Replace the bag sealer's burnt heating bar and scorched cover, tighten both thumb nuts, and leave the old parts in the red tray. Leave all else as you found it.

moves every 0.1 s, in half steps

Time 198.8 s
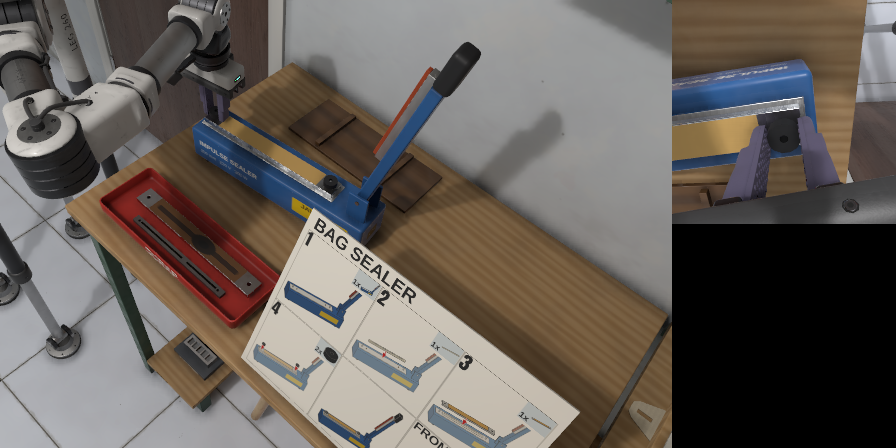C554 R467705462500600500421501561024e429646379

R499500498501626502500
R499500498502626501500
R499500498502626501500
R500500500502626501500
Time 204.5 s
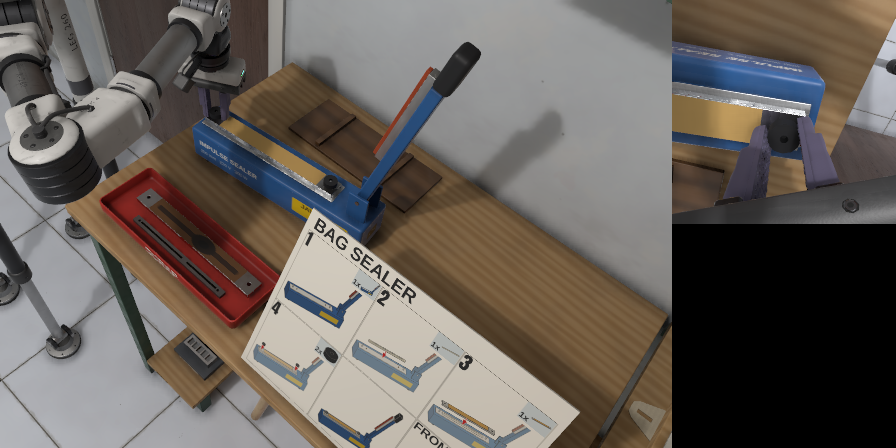C554 R467705462500600500405500532024e429649379

R500500500501626502500
R500500500501626502500
R500500500501626502500e496476501
R500500500501626502500
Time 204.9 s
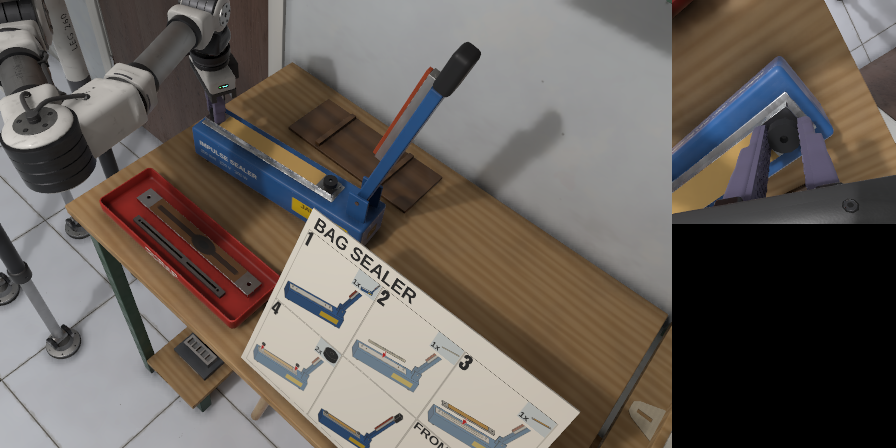C554 R467705462501600500463500593024e429643379

R500500500501626502500
R500500500501626502500e496478501
R500500500501626502500
R500500500502626501500
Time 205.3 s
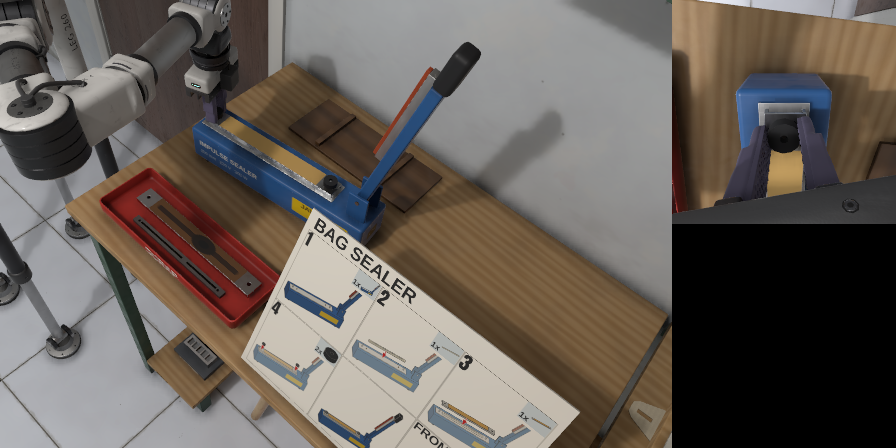C554 R467705462500600500548500588024e428638380

R500500500502626499500
R500500500500626500500e495472503
R500500500500626500500
R500500500500620500510
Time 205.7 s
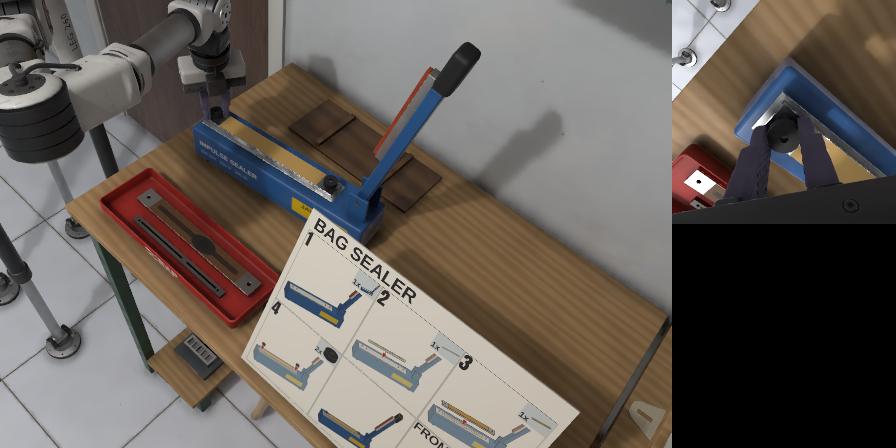C554 R467705462500600500598500520024e427632381

R500500500500578500500
R500500500500532500500
R500500500500506500500
R499500498500492500500
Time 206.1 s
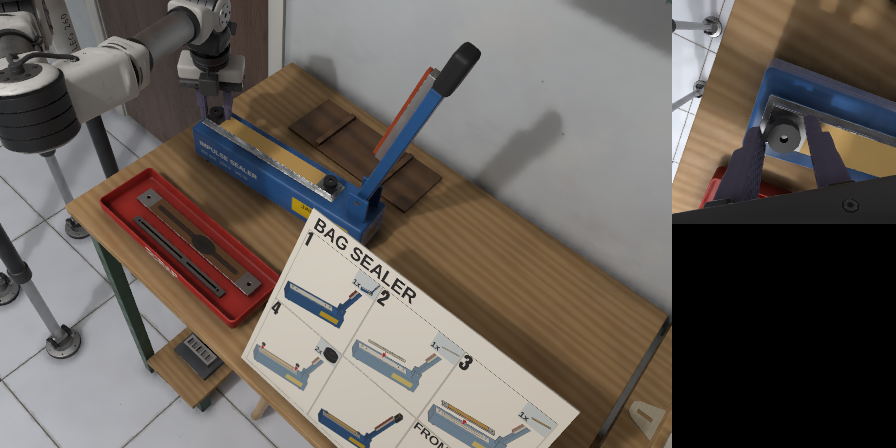C554 R467705462500600500600500496034e427629382

R500500500500452500500
R500500500500406500500
R500500500500380500500e506538492
R500500500500374500500
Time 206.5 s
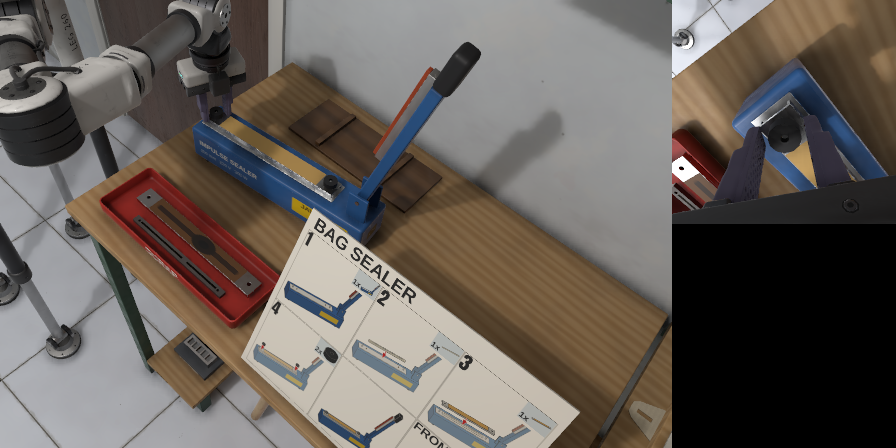C554 R467705462500600500583500556034e427633381

R500500500500374500500
R500500500499374498500
R500500500499374498500
R500500500500374500500e505534495
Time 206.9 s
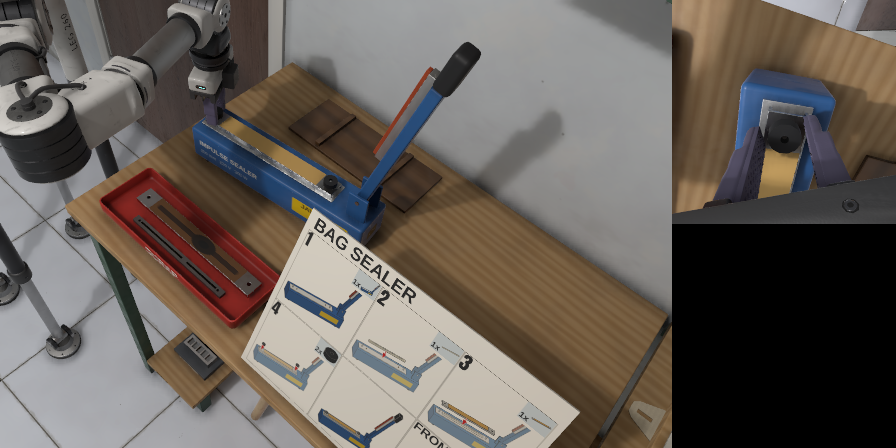C554 R467705462500600500510500600034e428639380

R500500500500374500500
R500500500500374500500
R500500500499374498500
R500500500499376498500
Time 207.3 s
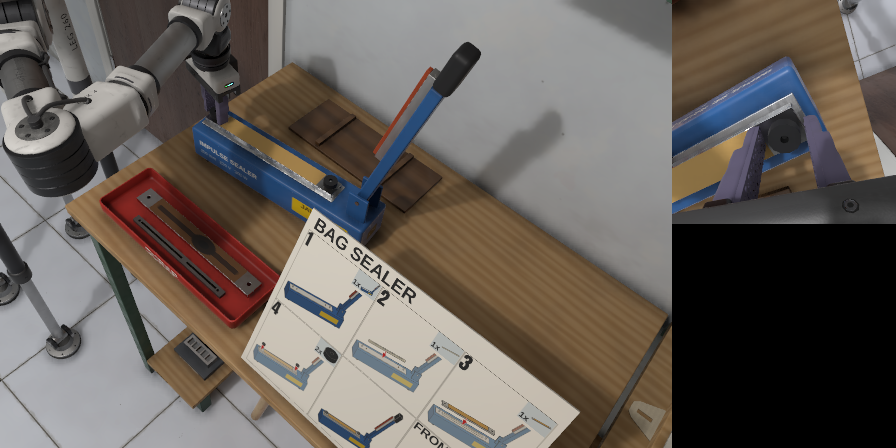C554 R467705462500600500430500571034e429645379

R500500500500376500500
R500500500500374500500e504528499
R500500500500374500500
R500500500500374500500
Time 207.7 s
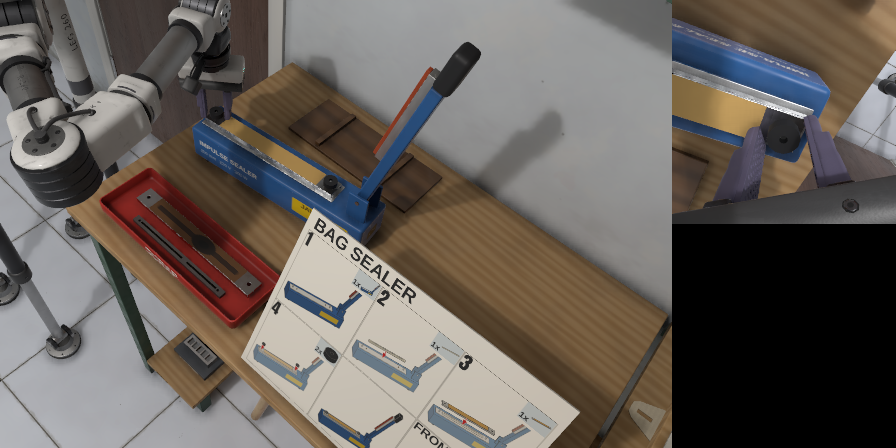C554 R467705461500600500400500493034e429650379

R500500500500374500500
R501500502499374498500
R500500500499374498500
R500500500500374500500
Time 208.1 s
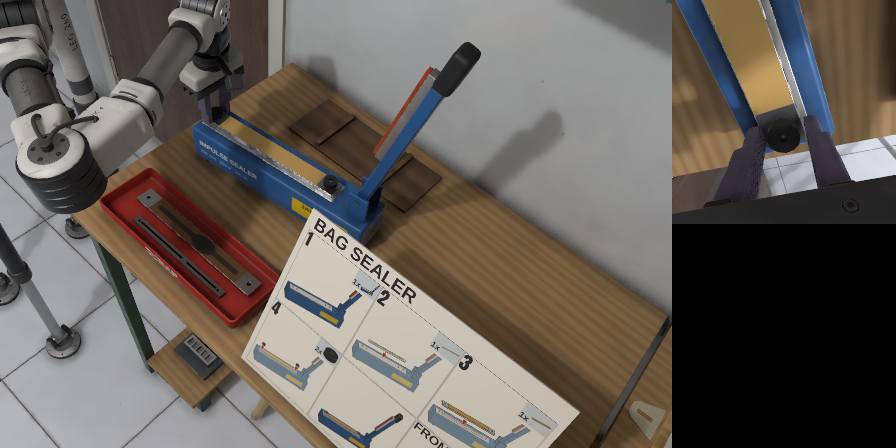C554 R467705462500600500442500419034e430654379

R500500500500374500500e504526501
R500500500500374500500
R500502500500374500500
R500500500499382498466
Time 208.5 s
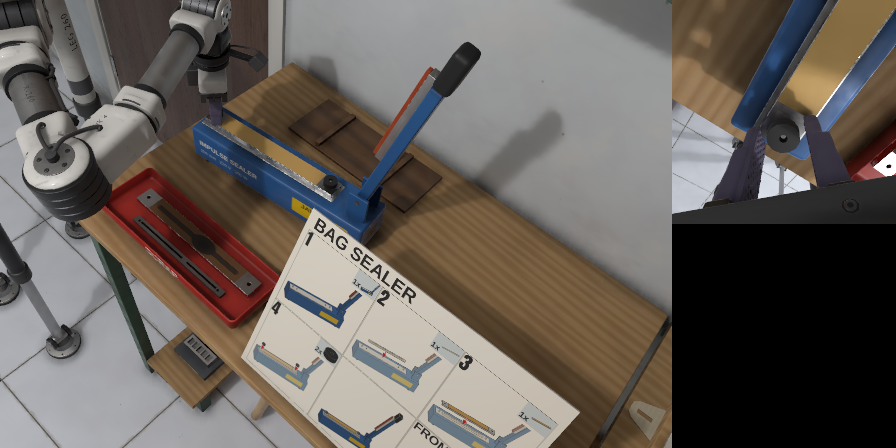C554 R467705462500600500525500403034e431658379

R500500500499424498500
R500500500500468500500
hold
hold
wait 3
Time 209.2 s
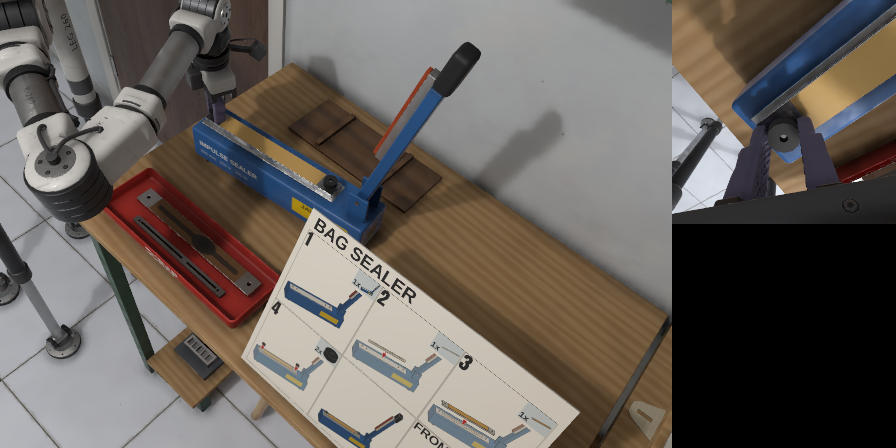C554 R467705462500600500547500412024e431659379

R500500500500546500500
R500500500500590500500
R500500500500616500500
R500500500501616502500e501490502
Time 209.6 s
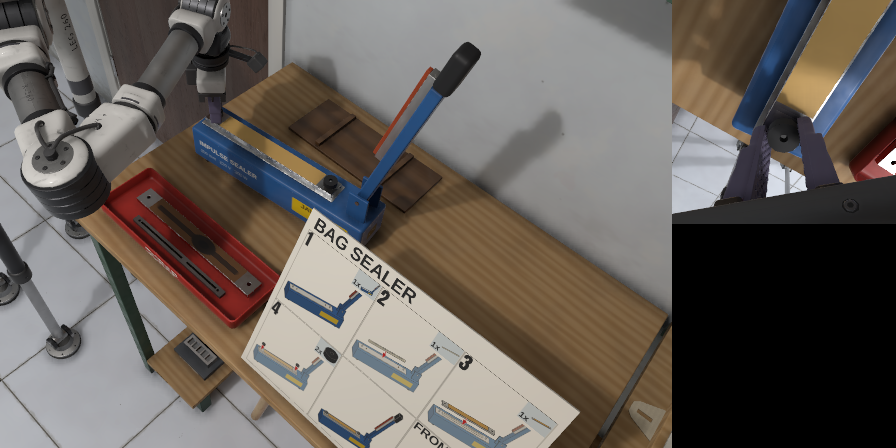C554 R467705462500600500510500400024e430656379

R500500500501618502500
R500500500501618502500
R500500500500618500500
R500500500500616500500
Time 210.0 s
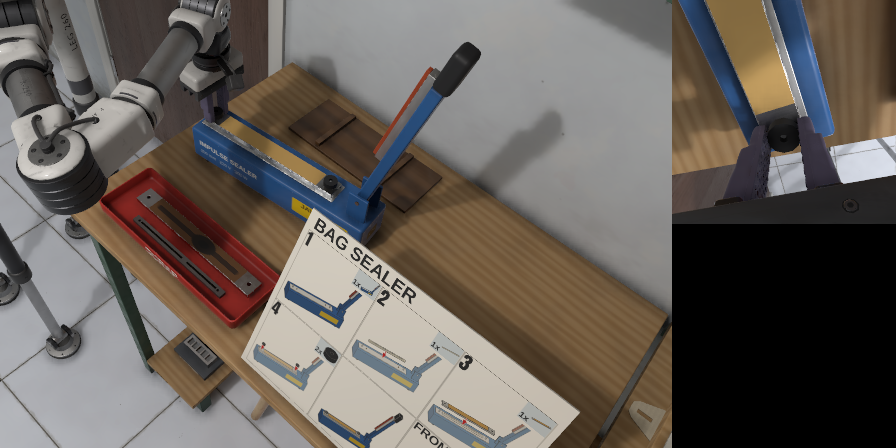C554 R467705462500600500427500432024e430653379

R500500500501616502500e498486499
R499500498501618502500
R499500498501618502500
R499500498501618502500
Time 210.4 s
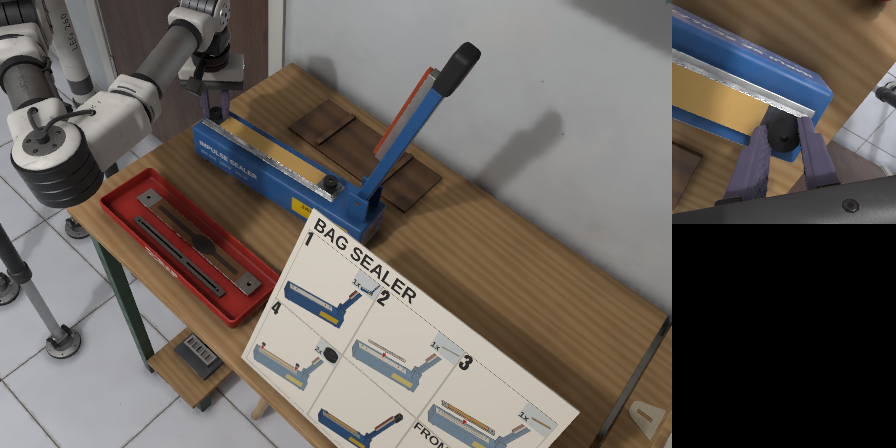C554 R467705462501600500400501506024e429650379

R499500498501618502500
R499500498501618502500e499484502
R499500498501618502500
R499500498501618502500
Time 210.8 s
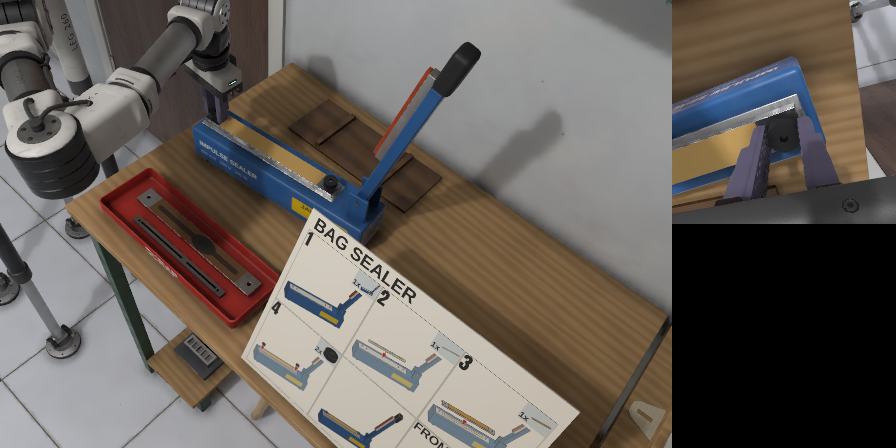C554 R467705462501600500435501576024e429646379

R499500498501618502500
R499500498502618501500
R500500500502618501500
R500500500502616501500e497482503
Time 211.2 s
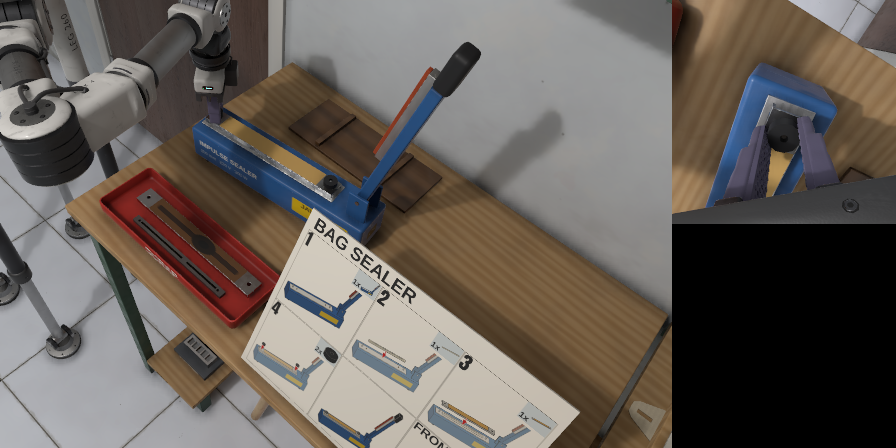C554 R467705462500600499511501599024e428640380

R500500500502606501500
R500500500502594501500
R499500498500580500500
R500500500500566500500
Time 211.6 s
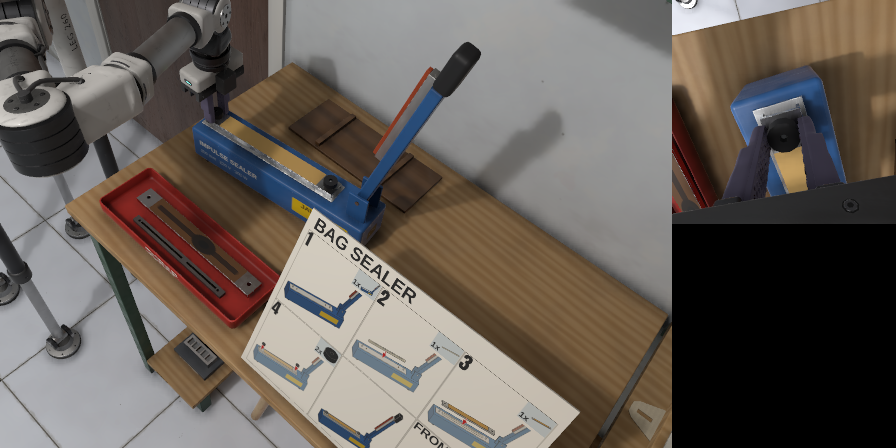C554 R467705462500600500569500573024e428636380

R500500500500552500500
R500500500500540500500
R500500500500526500500
hold
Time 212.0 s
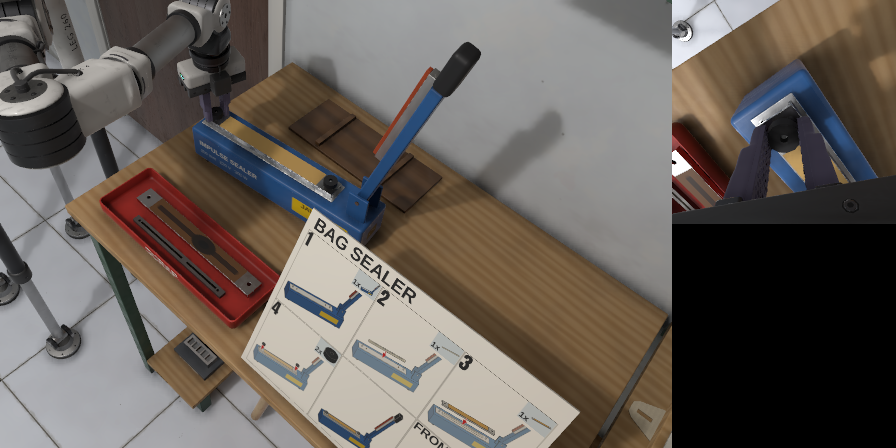C554 R467705462500600500585500552024e427634381

hold
R500500500500504500514
hold
hold
hold
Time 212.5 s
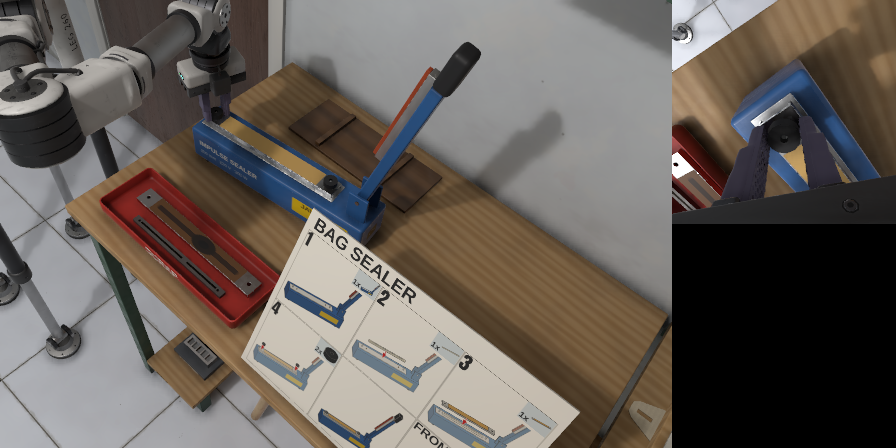C554 R467705462500600500586500551034e427634381

hold
hold
hold
hold
R500488500
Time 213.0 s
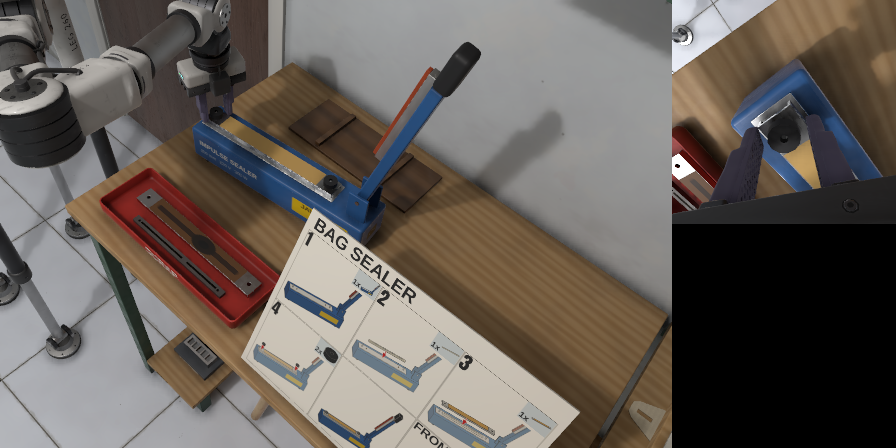C554 R467705462500600500587500550038e427634381

R500470500
R500442500e487480499
R500418500500500500540e486474502
R500394500500500500540
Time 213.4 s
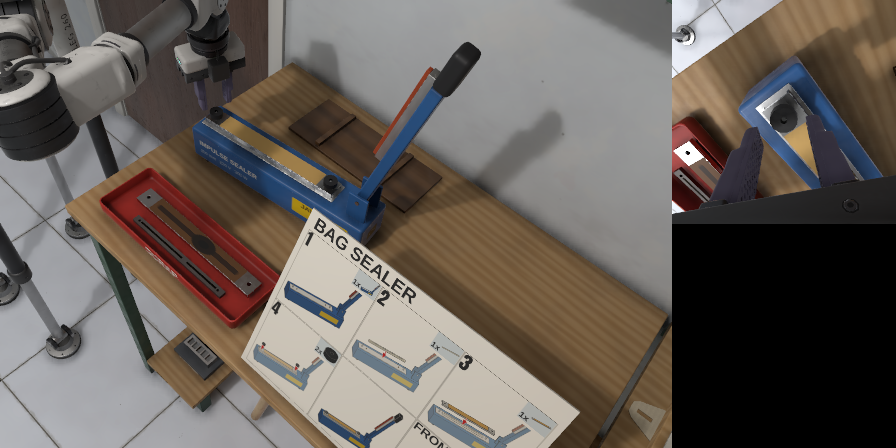C554 R467695462500600500587500550038e425630381

R500382500501500502540
R500400500501500502540
R501432502500500500540
R501466502500500500540
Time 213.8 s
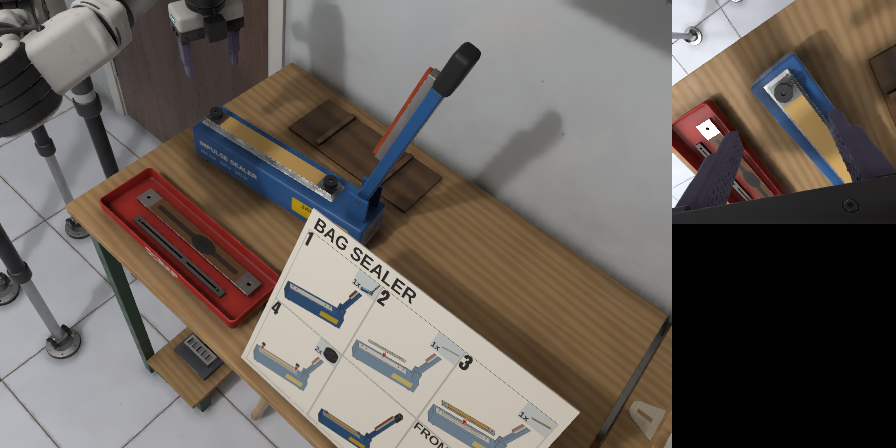C554 R467675462500600500587500550079e422622383

R500488500500500500531
hold
hold
hold
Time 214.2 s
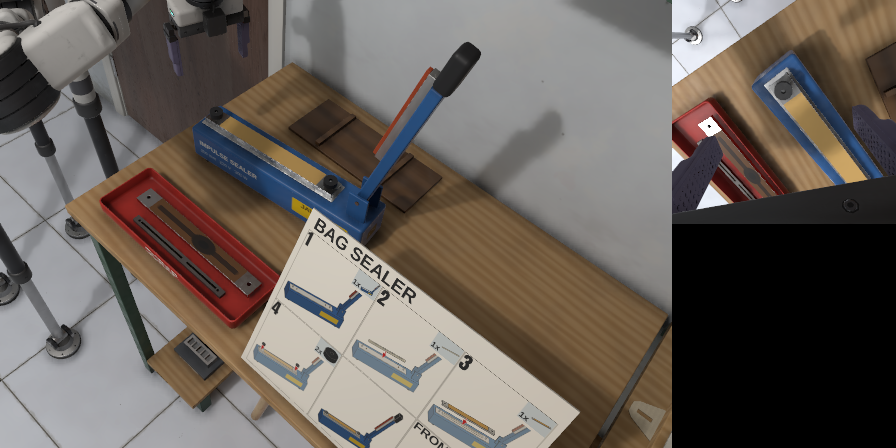C554 R467674461500600500587500550110e422621383

hold
hold
hold
hold
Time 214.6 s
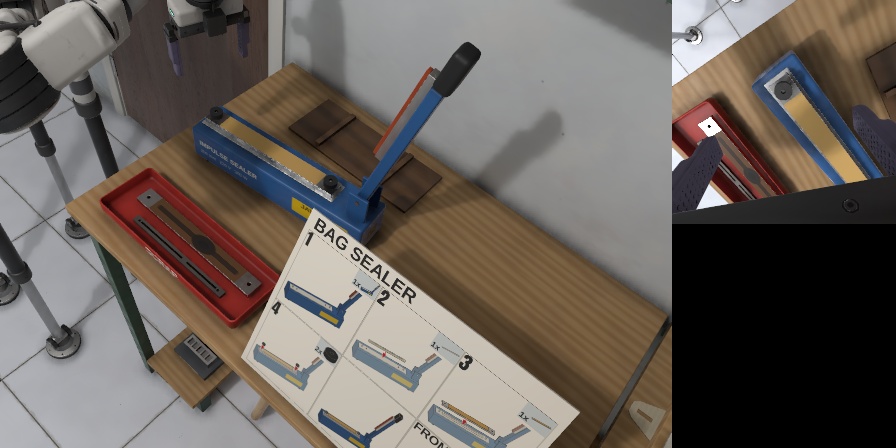C554 R467674462500600500587500550110e422621383

hold
hold
hold
hold
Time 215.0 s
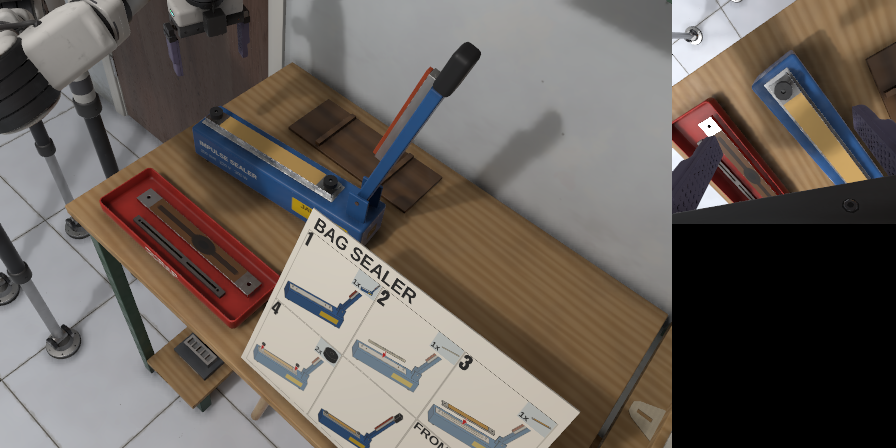C554 R467674462500600500587500550110e422621383

done
